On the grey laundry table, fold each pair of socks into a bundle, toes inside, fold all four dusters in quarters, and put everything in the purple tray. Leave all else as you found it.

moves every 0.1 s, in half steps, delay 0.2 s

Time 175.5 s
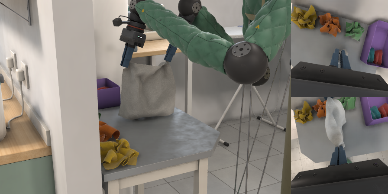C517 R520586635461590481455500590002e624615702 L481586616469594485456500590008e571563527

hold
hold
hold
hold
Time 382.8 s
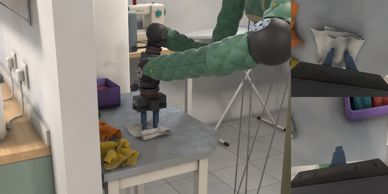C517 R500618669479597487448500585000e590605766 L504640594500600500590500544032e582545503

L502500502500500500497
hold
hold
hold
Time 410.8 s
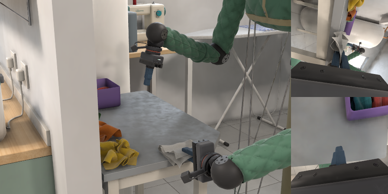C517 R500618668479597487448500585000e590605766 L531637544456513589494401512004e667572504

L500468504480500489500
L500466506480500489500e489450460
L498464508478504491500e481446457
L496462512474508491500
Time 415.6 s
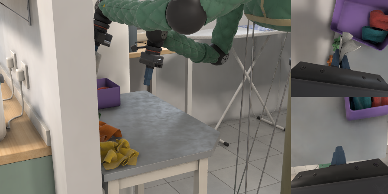C517 R500618669479597487448500585000e590605766 L444588644465591478578541548004e534532552

hold
L504498496
hold
hold
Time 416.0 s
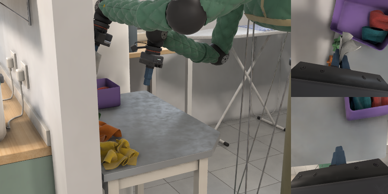C517 R500618669479597487448500585000e590605766 L444588645465591479578541548004e534532552

hold
hold
L479498521498504504500
L457500541496506508500
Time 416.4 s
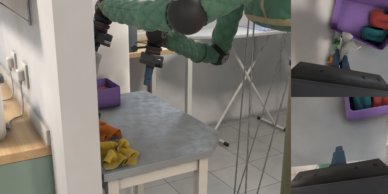C517 R500618669479597487448500585000e590605766 L444588644465591479578541548004e534532551

L444504550496504510500
L444506548496504510500
L446508546496506510500e473492573
L449512542496506510500
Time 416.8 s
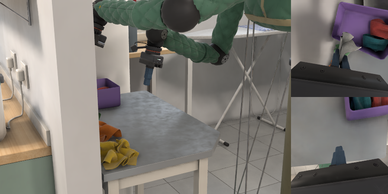C517 R500618669479597487448500585000e590605766 L435590652461589477577545545004e530531560

L453514534496504512500
L459516529494504512500
L467518519494506510500
L474520513496506510500
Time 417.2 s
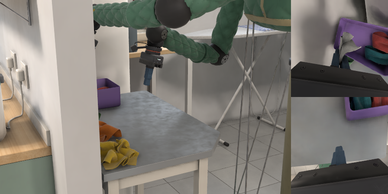C517 R500618669479597487448500585000e590605766 L423593661454585476575552540004e526530573

L480528501
L488538498
L492546494
L494550494e505520532
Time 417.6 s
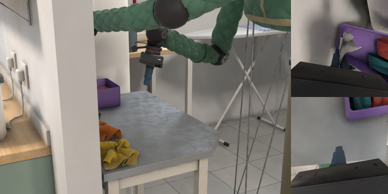C517 R500618669479597487448500585000e590605765 L418600663449582475574557536004e525532580

L494546496e503518532
L496532498e503514528
L500518500
L502502498
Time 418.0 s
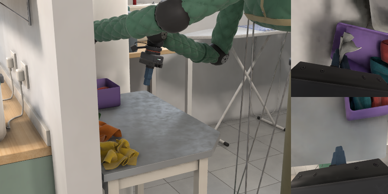C517 R500618669479597487448500585000e590605766 L415610663449582475574557536004e526536584

hold
hold
hold
hold
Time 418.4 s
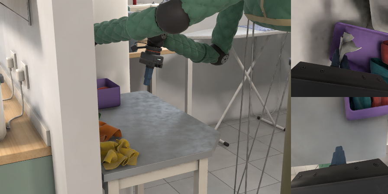C517 R500618669479597487448500585000e590605766 L415612663449582475574557536004e527537585

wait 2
L504504500
L504514500
L504520498
L504522498
L504524498
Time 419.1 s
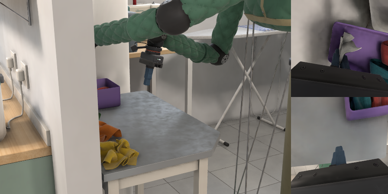C517 R500618669479597487448500585000e590605766 L415614663449582475574557536004e527538586

L504524500
L508524502
L512524504
L514522504
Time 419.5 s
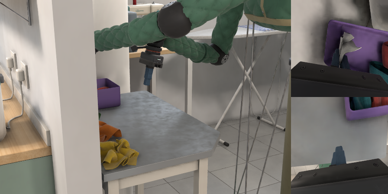C517 R500618669479597487448500585000e590605766 L416620663449582475574557536004e528540588

L516522505
L518522505
L518520507
L516520507500500502500
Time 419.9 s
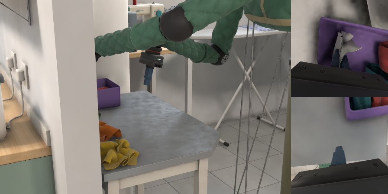C517 R500618669479597487448500585000e590605766 L418626664449582475574557536004e530544589

L514518504
L514516504e501506520
L516514505
L514512504
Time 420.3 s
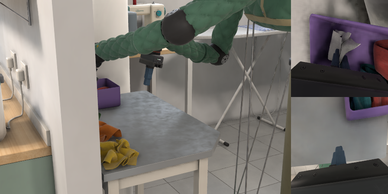C517 R500618669479597487448500585000e590605765 L421631665448582475573558536004e531547590

L512510502500500502500
L512508502
L510508502
hold
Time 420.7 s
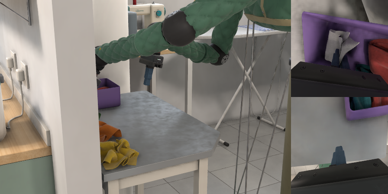C517 R500618669479597487448500585000e590605765 L423634667447581475573558536004e532548591

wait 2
L504496498
R504496500500500500510 L504496498498500500506
R508496500500500502507
R514498502500502502508 L502496500500500500517
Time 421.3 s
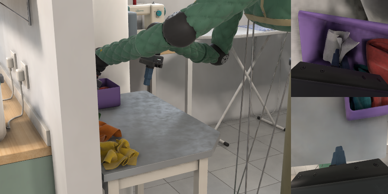C517 R500618669479597487448500585000e590605765 L424635667447581474573558536004e532549591

R518498505 L502494498
R520498505500502502506 L504494498
R522498505 L506492500
R526496505500502502503 L510490502
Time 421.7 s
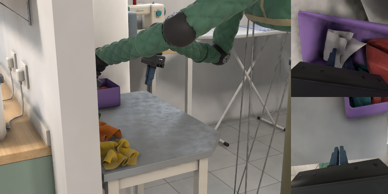C517 R502618670479597487449500586006e593605767 L424635667448581474573558536021e532549591

R526496505 L516486505
R526498505498502500504 L522482509500500502503
R524498505 L526480511
R522498505500500502503 L526478511500500500500
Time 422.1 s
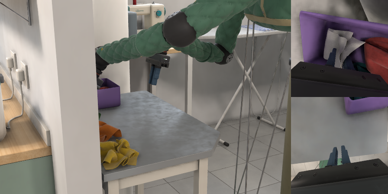C517 R507618671477597487450500586013e597605769 L426634668448581474573558536021e532549590

R520498503500502502500 L524476509
R518498501500502502505 L520474507
R516498499500502502500 L516468505502500494500
R516498497500504500505 L514460504504500490500e490482498
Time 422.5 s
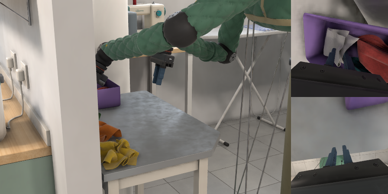C517 R511618672477596487451500587020e601604771 L431630670447581474572559536024e533548587

R516496495500506500500 L514452502506500490503
R514496494500504500505 L512448502506500490500
R512498494500504500500 L510446500506500488500
R510498494500504500500 L508446498504500488500
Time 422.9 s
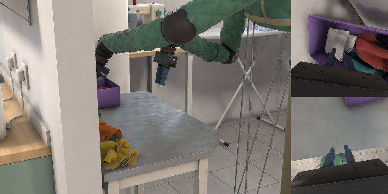C517 R514618672476596487453500588030e604605771 L433622671451584476575554537024e531545584

L506446494506498486500
L504446488509494484504
R502498500 L503444478511494482500e492478488
L505446474509494484500e492478486
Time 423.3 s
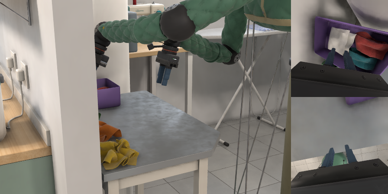C517 R516618671475596487455500589035e606605770 L435612671459589480580545540027e530541581

L503446468509494484500e495480484
L505452470509494482503e496486488
L503458474509494482500e496488494
L503470480509494484500
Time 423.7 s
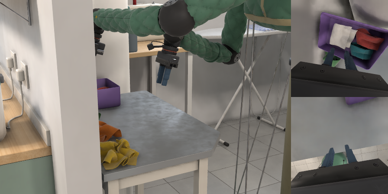C517 R516618671476596488455500589035e606605770 L435601666471595485583532546031e529537575

L502484488
L502492496
L504496500500500500500
hold
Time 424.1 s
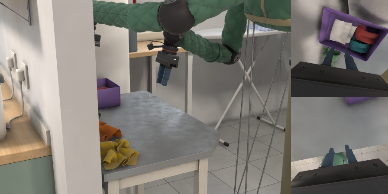C517 R516618671476596488455500589035e606605770 L435594662482598489584521551034e528535573

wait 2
L502496496
R502498496
hold
L504498498
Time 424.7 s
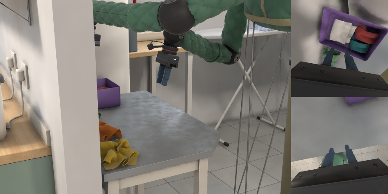C517 R516618671476596488455500589035e606605770 L435594662482598489584521551034e528535573

R502496500
hold
R502498496500498500500 L510496490502494500500
R502498492500492500500 L523496475504486498500
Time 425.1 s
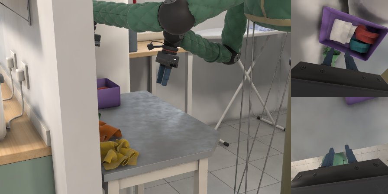C517 R516618671476596488455500589035e605605770 L435595662482598489584521551034e528535572

R502498488500488500500 L535498459506480498500
R500496486500488500500 L546500450508478498500
R501496484500488502500 L550500442508476498500
R501496484500486502500 L554502438506476496500e534522441
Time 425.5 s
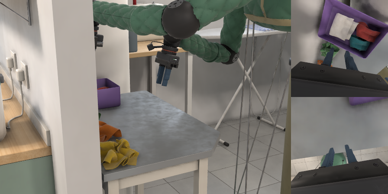C517 R516618670476596486451500587035e604605770 L439595657484598490579519558034e531538567

R501498484500486500500 L556500438506478496500e536520439
R499498482500486500500 L558502432506478498500e544522433
R499498478500488500500 L558504430506478498500e548524434
R499496476500488500500 L557502426508476496500e550522434
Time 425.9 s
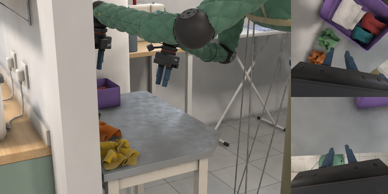C517 R515618666477596484443500582035e600604771 L450595644487599493568514572034e539543552

R499498474500482500500 L555502426508478496500
R497496470500474500500 L549502424506478496500
R493496464500470500500 L545504421506476498500
R492496456500468500500 L543504421504474500500
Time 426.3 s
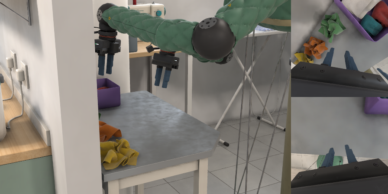C517 R514618661480596481432500573035e596604769 L463596627489599497553509584034e551548536

R490494450500468500500 L543504421502472500500
R488492444500470500500 L543506417502472500500
R484492439500470500500 L543506413504472500500e560502444
R484492433500468500500 L545508410504472500500
